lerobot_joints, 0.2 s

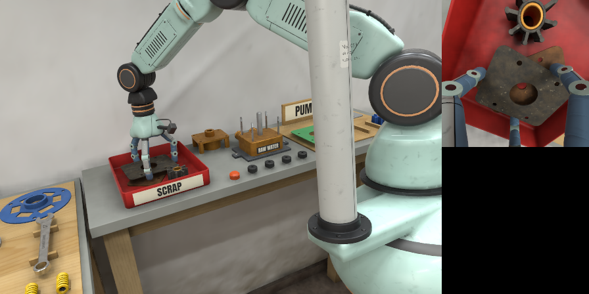R joints -37 47 75 -5 53 -54, 465 367 20, -2 -1 -100, -8 100 -1, 117, tips 0 -61 148, 61 33 147, -60 33 147. Torso joints 280. Base. Camera -411 515 408, 86 -35 -38, -41 -91 -9
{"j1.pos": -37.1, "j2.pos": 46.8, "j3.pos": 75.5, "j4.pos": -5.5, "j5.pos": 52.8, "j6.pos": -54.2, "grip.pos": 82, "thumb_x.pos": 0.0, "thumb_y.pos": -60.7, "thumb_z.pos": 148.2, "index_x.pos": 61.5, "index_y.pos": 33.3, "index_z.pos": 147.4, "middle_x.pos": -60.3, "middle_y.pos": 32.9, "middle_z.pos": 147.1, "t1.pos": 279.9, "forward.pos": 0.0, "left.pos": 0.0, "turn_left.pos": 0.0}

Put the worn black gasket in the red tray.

{"j1.pos": -37.0, "j2.pos": 47.2, "j3.pos": 75.7, "j4.pos": -5.5, "j5.pos": 52.0, "j6.pos": -54.1, "grip.pos": 72, "thumb_x.pos": 0.0, "thumb_y.pos": -58.3, "thumb_z.pos": 148.9, "index_x.pos": 43.6, "index_y.pos": 30.1, "index_z.pos": 149.4, "middle_x.pos": -42.4, "middle_y.pos": 29.6, "middle_z.pos": 149.0, "t1.pos": 279.9, "forward.pos": 0.0, "left.pos": -0.1, "turn_left.pos": 0.0}
